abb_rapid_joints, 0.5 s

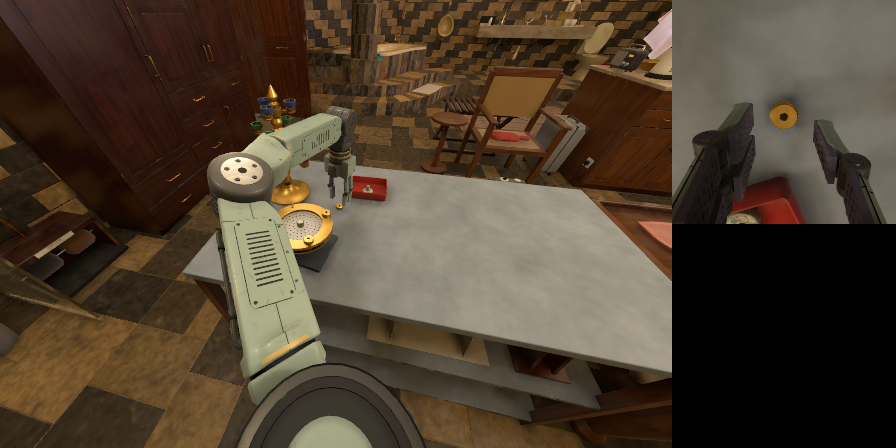R joints -28 107 101 66 70 87 -1, 860 -51 59, 0 0 -100, 57 82 0, 45. Torso joints 590. Base. Head -3 44. Camera 238 -4 524, 72 -4 -69, -5 -100 0
MoveAbsJ [-28.0,107.2,101.0,65.7,69.8,87.5,-1.1], vmax, fine, tool0;
g_MoveTo 44.5;
Set_torso [590.1];
Set_base [0.0,0.0,0.0];
Set_head [-3.1,43.9];

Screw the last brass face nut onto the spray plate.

MoveAbsJ [-28.3,104.5,102.7,67.3,71.6,84.4,-1.9], vmax, fine, tool0;
Set_head [-3.2,43.9];
